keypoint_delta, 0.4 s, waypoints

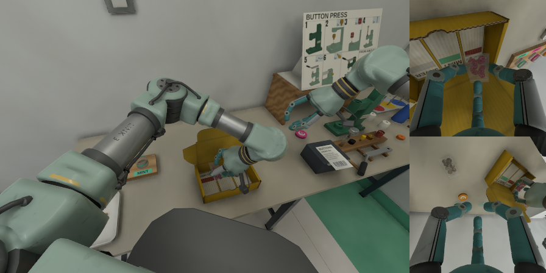R 304 367 430, -48 86 14, -86 -43 -27, 27, tips 0 -22 147, 18 11 146, -18 11 146. L 45 499 330, -49 83 25, -70 -21 -68, 38, tips 0 30 146, 24 -16 146, -19 -11 144. Base. Head 16 45. Camera 594, 0 71 70, 100 0 0

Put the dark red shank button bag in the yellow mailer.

R499500500504502502497498500i500500500m500500500 L488539503513505512488497488t500493498i493508497m502502499 B500501500 E501500
